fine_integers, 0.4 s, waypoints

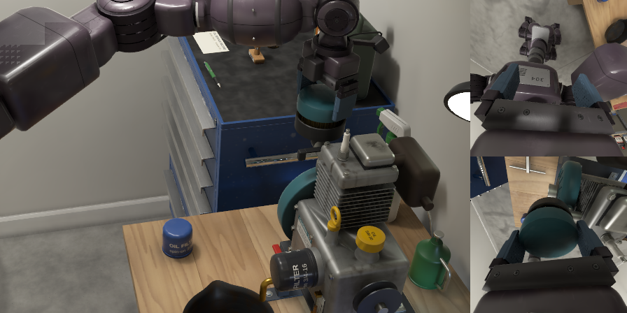R 593 -637 1250, 1 0 -100, -43 -90 0, 88. L 312 -61 1451, 0 0 -100, 0 -100 0, 94. Camera -422 -995 1907, 71 37 -60, 50 -87 5
59303,-63660,124968,-30643,6879,-86,8830,31172,-6135,145059,31413,8,2,9400

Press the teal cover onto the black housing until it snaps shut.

59308,-63677,122937,-30652,6880,-77,7833,31195,-6136,145059,31412,9,-1,9400
